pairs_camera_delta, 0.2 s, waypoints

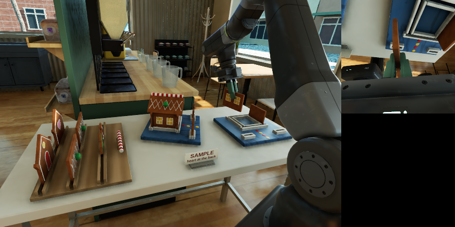R 279 -76 825, 21 98 5, 82 -21 53, 7. Base. Camera 429, 4 -91 -41

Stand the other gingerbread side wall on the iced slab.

position x=+26 y=+8 z=+23 rotation rx=+0.0 ry=+8.7 rz=+3.7 grip=-1 | base forward=+0 left=+0 turn_left=+0.0
